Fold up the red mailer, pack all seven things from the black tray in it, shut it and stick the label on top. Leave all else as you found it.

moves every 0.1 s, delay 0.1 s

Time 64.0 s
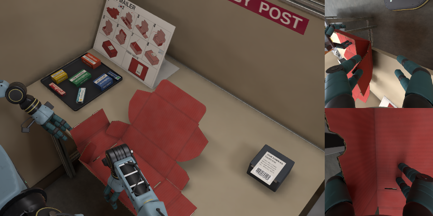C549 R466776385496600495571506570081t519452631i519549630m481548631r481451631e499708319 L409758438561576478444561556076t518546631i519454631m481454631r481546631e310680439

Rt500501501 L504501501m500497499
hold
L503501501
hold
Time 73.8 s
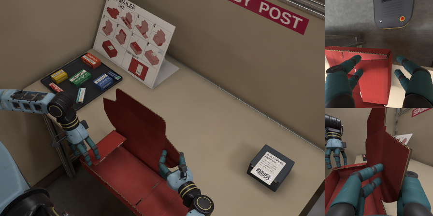C549 R502745403451502587587501548000t519503626i519515629m481512630r481499629e488721295 L433758414524594476434534567076t518546631i519454631m481455631r481545631e345713442

R498502500t500511494i500467479m500467477r500531475 Lm500499500
R498504500t500512493i500465477m500466475r500532473
R498505500r500533473
R498506500m500465475
R497506500497499498500
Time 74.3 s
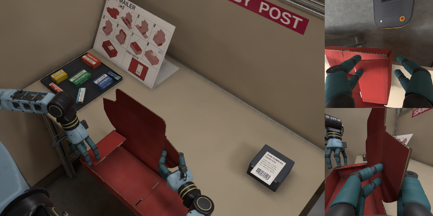C549 R502746403451502587587501549000t519503626i519515629m481512630r481499629e488721295 L433758414525594476434534567076t518546631i519454631m481455631r481545631e345713442

R496506499 Lm500499500
R495506497497498499500t499511494m500465474r500533472
R494506496496498499500
R494506496496498499500
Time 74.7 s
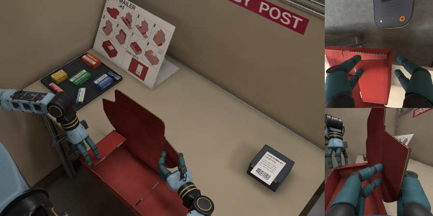C549 R502746403450502587587501550000t519502626i519514629m481512630r481499629e488721295 L433758414525594476434534567076t518546631i519454631m481455631r481545631e345713442

R495506497496498499500
Rt499516489i500467479m500466476r500531474 Lm500499500
hold
hold
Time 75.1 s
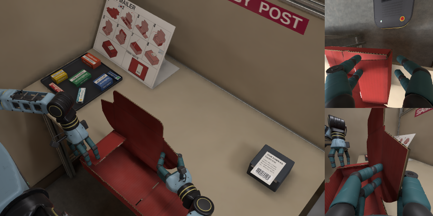C549 R501746402449502586586501551000t519503626i519514629m481512630r481500629e488721295 L433758414525594476434534567076t518546631i519454631m481455631r481545631e345713442

hold
Rt500515491i500466479 L495501493502496500500t500499500i500501500m500500501
L491502486504493499500m500501500r500499500
L490505483506493498500t500496500i500506500m500507500r500493500
L493507486509495496500t500491500i500514500m500516500r500485500
